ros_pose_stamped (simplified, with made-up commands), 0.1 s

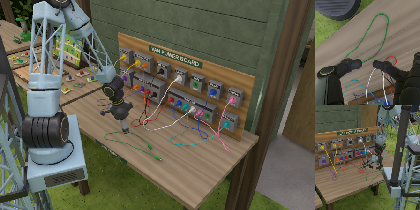R 411 258 94, 18 9 -98, 11 99 11, 27, tips 0 -26 158, 30 125 157, 0 24 160, -30 123 159. Base. Camera 178 -888 985, 29 79 -54, 94 -34 1
pose: {position: {x: 0.4113, y: 0.2581, z: 0.0945}, orientation: {x: 0.060, y: 0.993, z: 0.052, w: 0.090}}
gripper: {position: 0.0265}
thumb: {thumb_x: 0.0000, thumb_y: -0.0262, thumb_z: 0.1582}
index: {index_x: 0.0303, index_y: 0.1246, index_z: 0.1568}
middle: {middle_x: 0.0000, middle_y: 0.0236, middle_z: 0.1601}
ring: {ring_x: -0.0303, ring_y: 0.1227, ring_z: 0.1589}
base: {forward: 0.0000, left: 0.0000, turn_left: 0.000}

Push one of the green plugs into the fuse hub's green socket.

pose: {position: {x: 0.4277, y: 0.2401, z: 0.0983}, orientation: {x: 0.180, y: 0.978, z: 0.034, w: 0.100}}
gripper: {position: 0.0263}
thumb: {thumb_x: 0.0000, thumb_y: -0.0261, thumb_z: 0.1583}
index: {index_x: 0.0303, index_y: 0.1243, index_z: 0.1567}
middle: {middle_x: 0.0000, middle_y: 0.0240, middle_z: 0.1600}
ring: {ring_x: -0.0303, ring_y: 0.1252, ring_z: 0.1564}
